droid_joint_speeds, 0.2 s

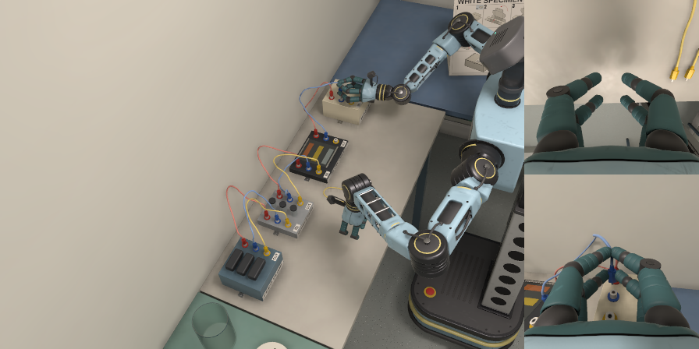R joints 78 50 -115 105 -37 -59 -145, 626 -186 154, 99 13 -2, 13 -99 1, 0, tips 19 -6 131, 19 6 132, -19 11 130, -19 -10 131. L joints 116 88 -127 126 -97 78 -54, 372 343 96, 5 0 -100, -5 -100 0, 25, tips 18 21 131, 19 -21 131, -19 -21 131, -19 21 131. Torso joints 682. Base. Camera 1 1263 1615, 38 -51 -77, -88 -45 -13

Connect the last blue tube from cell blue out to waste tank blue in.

[0.01, 0.02, 0.00, 0.01, -0.01, 0.01, 0.00, 0.99, 0.000, 0.000, 0.000, 0.000, 0.000, 0.000, 0.000, 0.000, 0.000, 0.000, 0.000, 0.000, -0.01, -0.02, 0.00, -0.01, 0.00, -0.02, 0.01, 0.78, 0.000, 0.000, 0.000, 0.000, 0.000, 0.000, 0.000, 0.000, 0.000, 0.000, 0.000, 0.000, 0.000, 0.000, 0.000, 0.00]
